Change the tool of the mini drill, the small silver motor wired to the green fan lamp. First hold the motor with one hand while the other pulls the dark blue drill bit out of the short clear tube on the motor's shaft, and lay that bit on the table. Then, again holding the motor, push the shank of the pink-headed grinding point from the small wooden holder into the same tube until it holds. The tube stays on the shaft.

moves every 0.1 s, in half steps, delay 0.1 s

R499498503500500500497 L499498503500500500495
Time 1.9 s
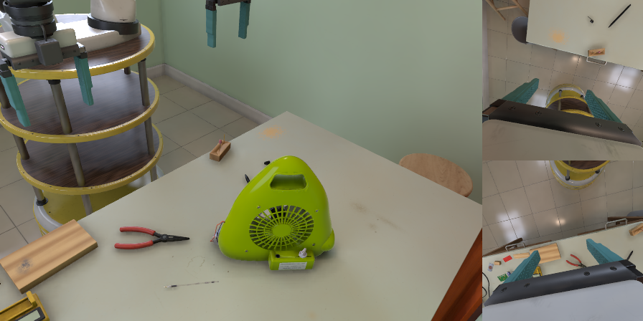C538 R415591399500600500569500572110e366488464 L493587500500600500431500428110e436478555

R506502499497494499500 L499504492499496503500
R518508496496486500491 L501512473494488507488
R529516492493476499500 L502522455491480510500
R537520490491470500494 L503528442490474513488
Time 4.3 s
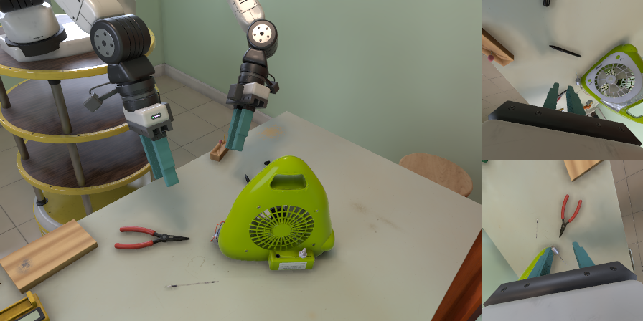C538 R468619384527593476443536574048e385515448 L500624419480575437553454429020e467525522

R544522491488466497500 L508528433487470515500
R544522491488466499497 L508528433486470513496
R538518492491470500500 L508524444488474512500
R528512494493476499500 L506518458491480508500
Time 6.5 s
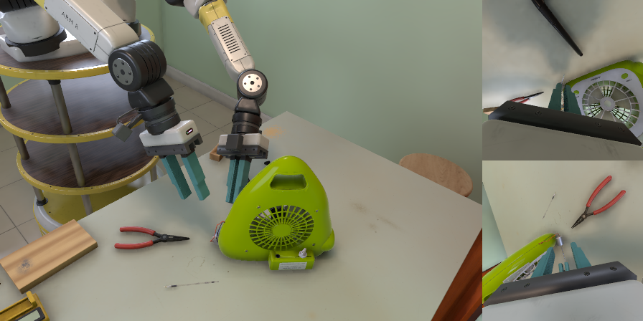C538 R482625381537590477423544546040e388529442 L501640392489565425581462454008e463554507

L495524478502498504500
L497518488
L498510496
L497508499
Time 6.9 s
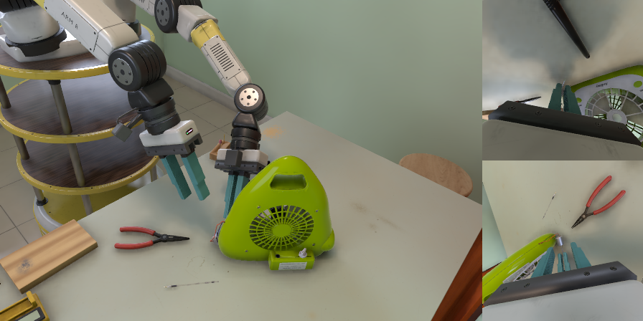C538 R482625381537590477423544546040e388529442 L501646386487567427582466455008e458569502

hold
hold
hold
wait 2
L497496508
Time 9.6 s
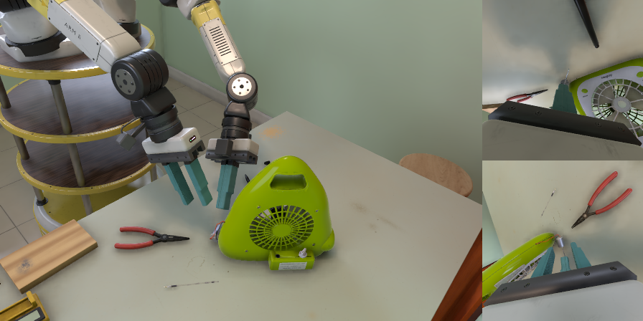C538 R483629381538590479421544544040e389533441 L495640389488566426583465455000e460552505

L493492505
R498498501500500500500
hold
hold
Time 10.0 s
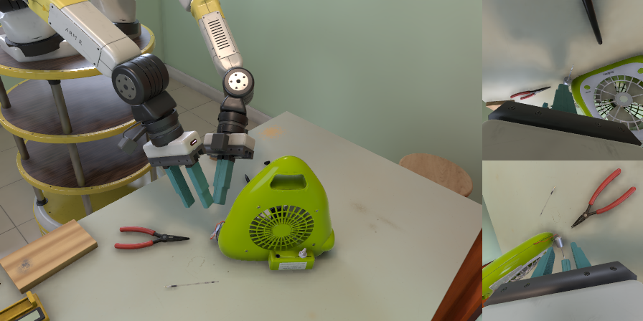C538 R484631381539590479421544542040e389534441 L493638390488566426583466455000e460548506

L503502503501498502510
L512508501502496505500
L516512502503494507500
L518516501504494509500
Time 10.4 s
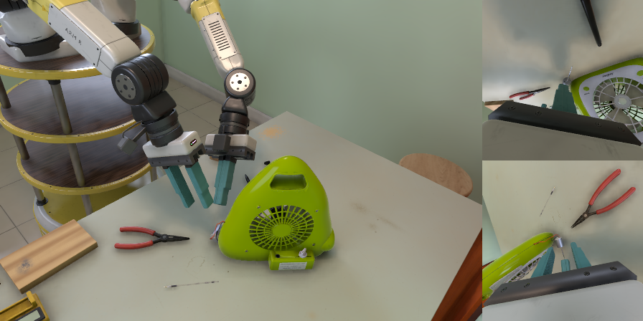C538 R484631381539590479421544543040e389534441 L494639390488567427583467456000e460550505

L517516499504494509500
L513516501503494507500
L508514499502496504500
L504512498501498502500
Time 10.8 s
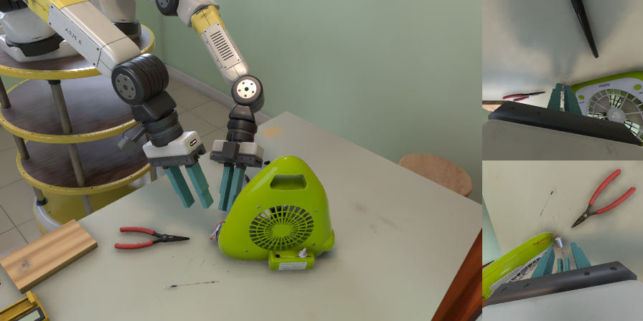C538 R484631381539590479421544543040e389534441 L498643389486568428588475459010e459559503

L499510498
L499510498
L497508499
L497504499
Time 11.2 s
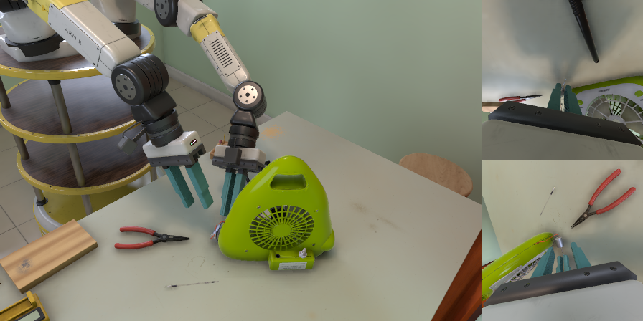C538 R484631381539590479421544543040e389534441 L499646388486569429588476460010e458566502

L498500501
hold
hold
hold
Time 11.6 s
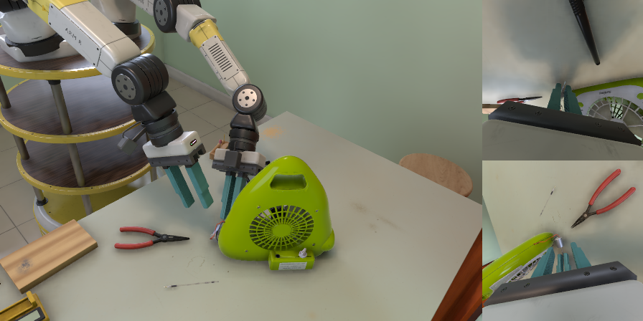C538 R484631381539590479421544543040e389534441 L499647387486569429588476460010e458569502

hold
L496496506500500500490
hold
hold
hold
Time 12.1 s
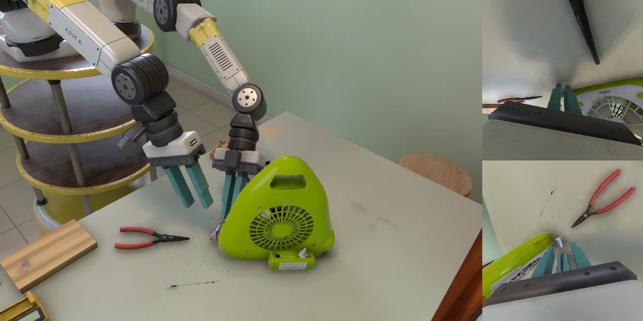C538 R484631381539590479421544543040e389534441 L499647387486569429588476460010e458568502

hold
hold
hold
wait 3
L497498503
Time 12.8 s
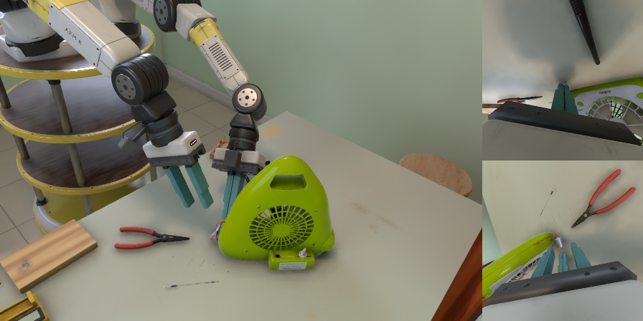C538 R484631381539590479421544543040e389534441 L499647387486569429588476460001e458568502

hold
hold
hold
R499498503500498500500 L493492505
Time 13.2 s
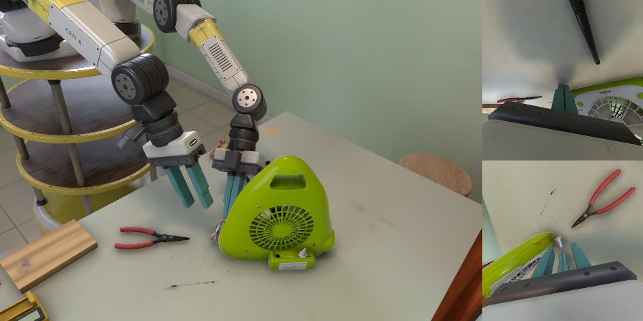C538 R484631381539590479421544543040e389534441 L499647387486569429588476460001e458569502

R499498503500496500500 L490486507
R499498503500496500500 L484480509
R499498503500496500500 L481474513
R499500503500496500500 L478470514
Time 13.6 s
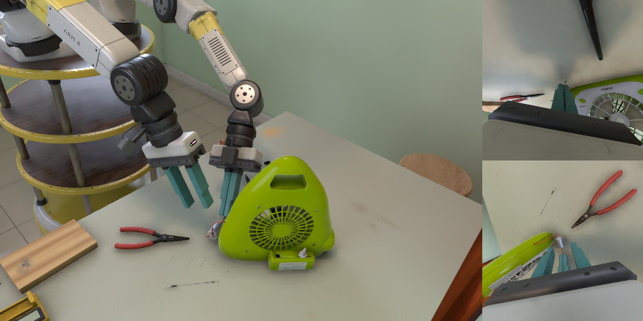C538 R484631381539590481420544541040e389535440 L497645388486569429588476460001e458563502

R501500502500496500500 L477470512
R501498502498496501500 L479476512
R499498503497496499500 L484482509
L492490506
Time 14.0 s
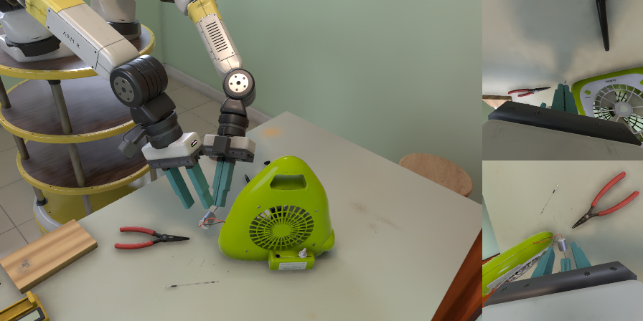C538 R484631381539590481418544538040e388536440 L492639390486569429588476460001e458550504

hold
L497498503
hold
R499498503
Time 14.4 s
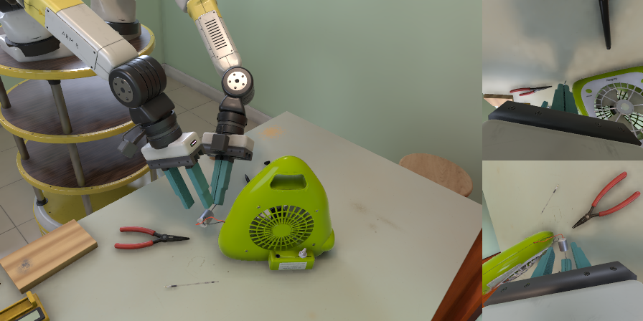C538 R484631381540590481418544537040e388536439 L492639390486569429588476460001e458548504

hold
R501500502500500500496
R506514499
R512528497503500501493
R513532494
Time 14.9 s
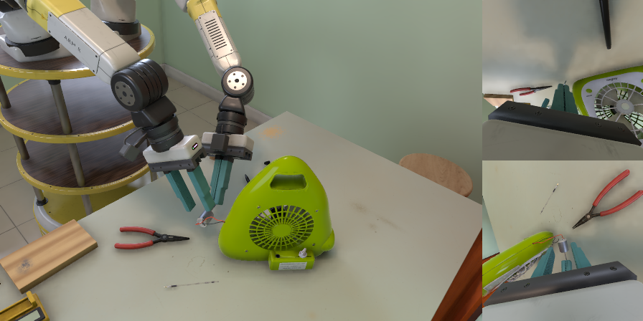C538 R485634381540590482418544537040e389538439 L492639390486569429588476460001e458548504

R511528495
R508522499
R506516499
R504508500
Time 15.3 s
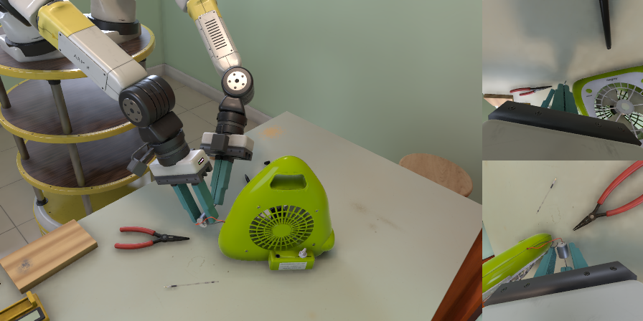C538 R487640379540590483418543538033e392546439 L492639390486569429588476460001e458548504

hold
hold
hold
R496498502500500500467
hold
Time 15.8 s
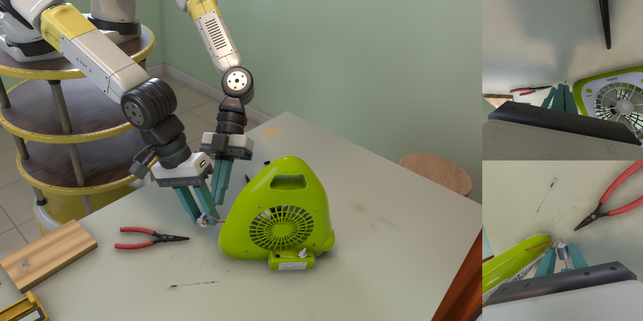C538 R488641379540590483418543538033e393547439 L492639390486569429588476460001e458548504

R499496503
hold
hold
hold
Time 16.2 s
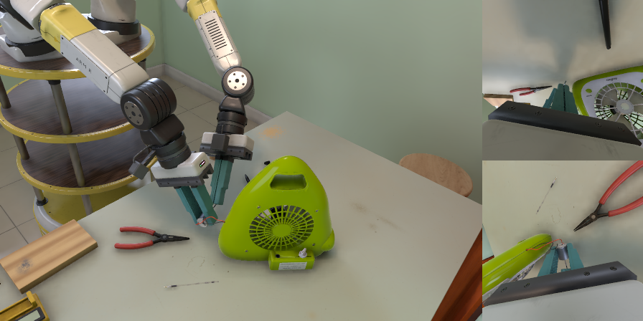C538 R488641379540590483418543538023e393547439 L492639390486569429588476460001e458548504

L499498503
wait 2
R499498503496500502500 L500498504
R499496503495500502500 L501498506
L501498508
R498496501496500500500 L502498510
L503498512
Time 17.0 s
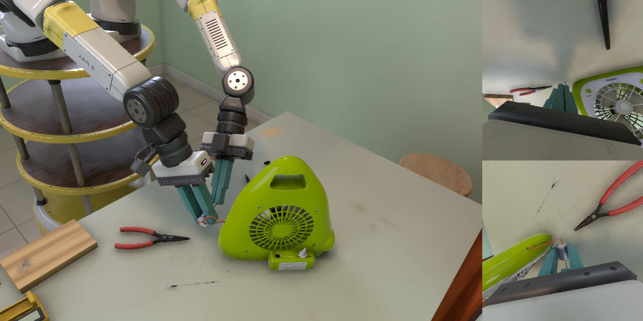C538 R488641379539590481418543537023e394546440 L492639391486569429588476460001e459548504

L505496515
L505496515
L507498516
L507498516
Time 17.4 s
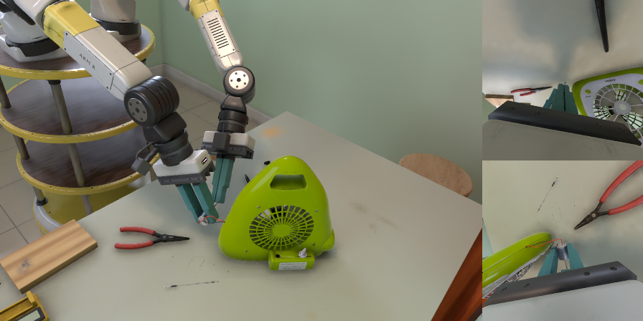C538 R488641380539590480417544536023e394545440 L492639392486569429588476460001e460547505

L505496515
L500496511
L503498512
L505498515
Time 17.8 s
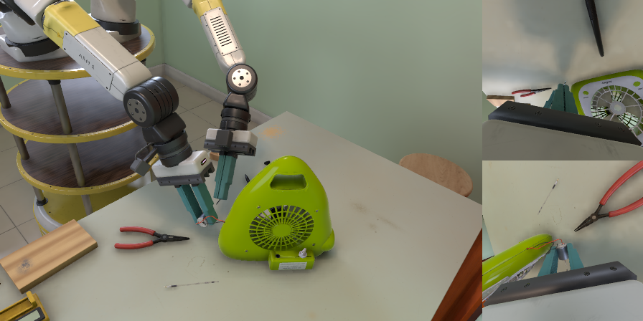C538 R488641379539590479418544536023e394545440 L494638395486569429588476460001e461546507

L506498519
L507498521
L507498521
L504498514
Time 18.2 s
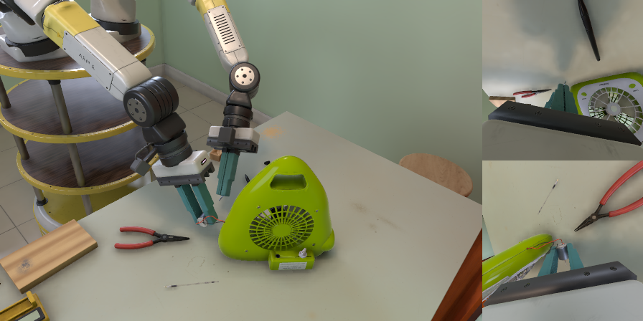C538 R488640379539590479418544536023e394545440 L495639397486569429588476460001e463544509

hold
R497498503 L497498503
hold
hold
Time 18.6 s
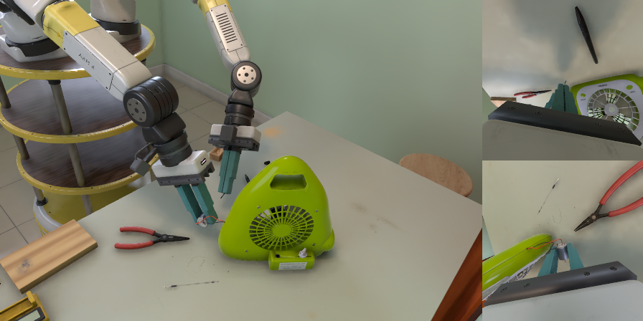C538 R488641379539590479418544536023e394545440 L496639399486569429588476460001e464543510

hold
hold
L500498500
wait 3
R497492503505500498500 L489504514502502505500
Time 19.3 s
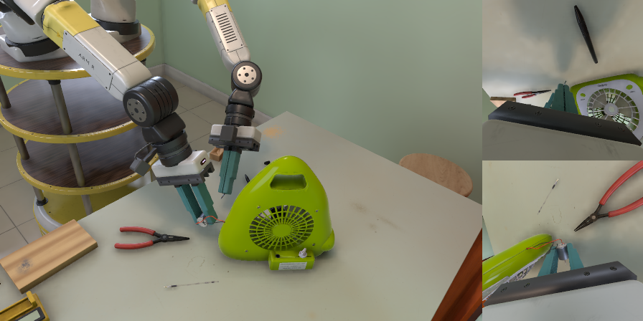C538 R488641379539590479418544536023e394545440 L496639399486569429588476460001e463544510

R496488506511502495500 L475508528506504515500
R494482507516504493500 L466512541509504520500
R494480507519504489500 L462516547510506524500
R494480507521504488500 L466520541512506521500
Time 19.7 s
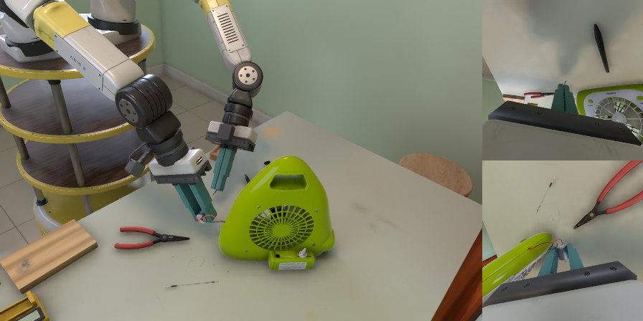C538 R487638380542590487420543542023e391546438 L490641405476570433589488456001e464543511

R492480506521504488500 L472524532509506516500
R492478508521504488500 L483520516504504509500
R494478507521504488500 L494518507
R496484506518502492500 L497514503
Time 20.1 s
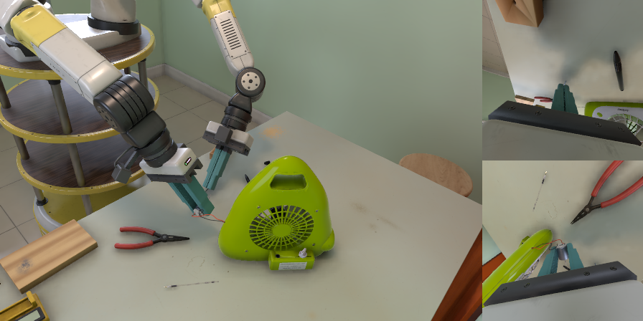C538 R486634381549587498425543550023e386549435 L486646411467571437588500453001e466545511

R496488506513502494500 L499508503
hold
R497494503
hold
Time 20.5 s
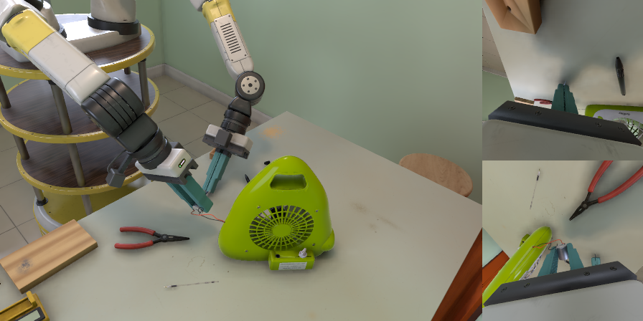C538 R486632381553585506428541556023e385552434 L486648411467571438588500453001e466547511

hold
L499498503500500500513
hold
hold
hold
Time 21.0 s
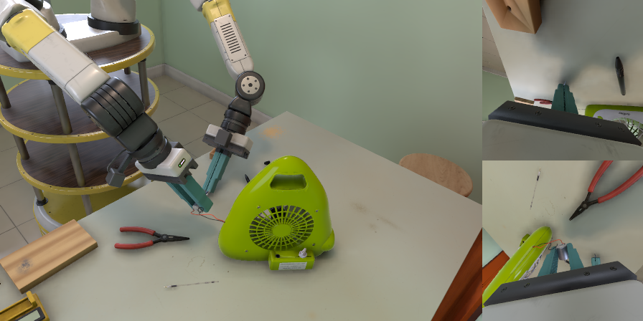C538 R486632381553585506428541556023e385552434 L486648411467571438588500453001e466547511

hold
hold
hold
hold
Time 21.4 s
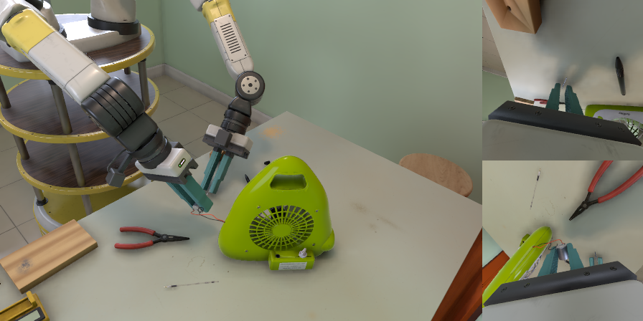C538 R486632381553585506428541556023e385552434 L486648411467571438588500453014e466547511

hold
L499486507501506493500
L499472512504510485500
L498460516508514479500
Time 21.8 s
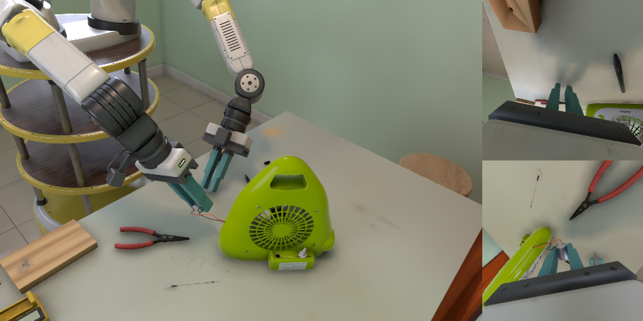C538 R486632381552585506428541556023e385552434 L486647411467572439587498451014e465546511

L499456522508518474500
L500460524509522472500
L501466526509522472500
L499476527509520472500
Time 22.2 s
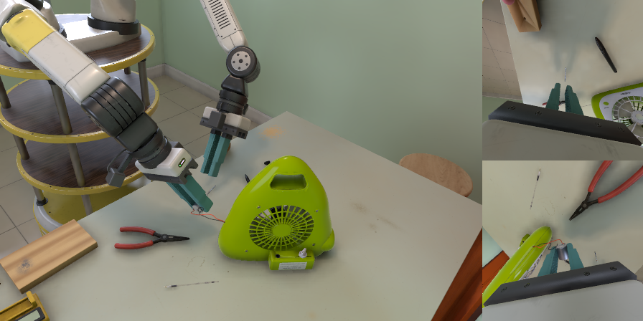C538 R486632381553585506428541556023e385552434 L486638416475582448577484438014e460533510

L498482529509520472500
L498488529509520472500
L500494530509520472500
L499496533510520474500
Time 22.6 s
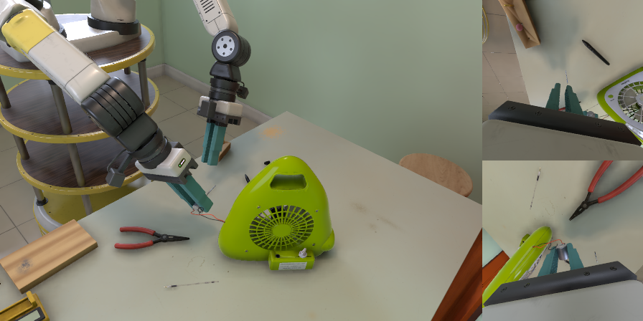C538 R486632381553585506428541556023e385552434 L486634422486589457562474426014e453523509

L499498533510520474500
L501496532509520472500
L498496531509520472500
L498496531509518472500
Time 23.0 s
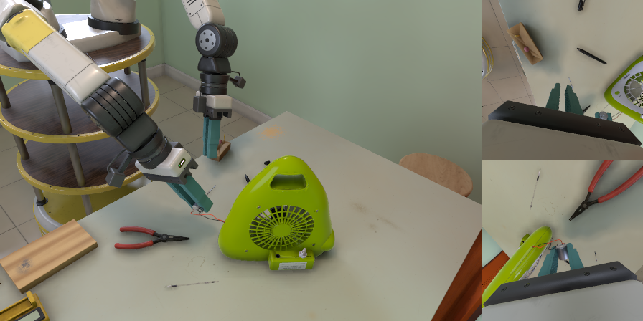C538 R486632381552585506428541556023e385552434 L486634428500594465543468416014e445516508

L498498531509520472500
L500496530509520472500
L501496532509520472500
L501494532509518472500
